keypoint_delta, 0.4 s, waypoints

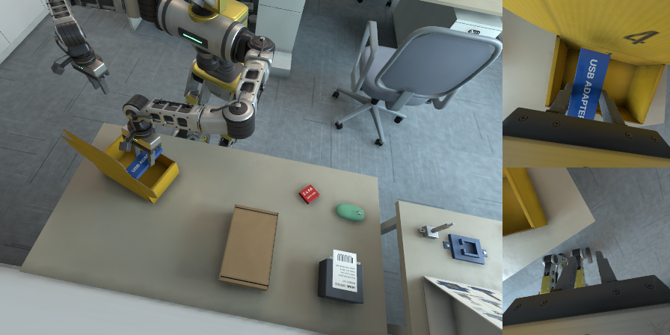R -475 732 689, 0 100 0, -87 0 49, 35. L -292 790 440, -13 97 -22, -87 0 49, 49. Base. Camera 916, 8 88 47, 100 -9 0

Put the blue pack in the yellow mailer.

R500500500 L493523489503499498495500501 B500500500
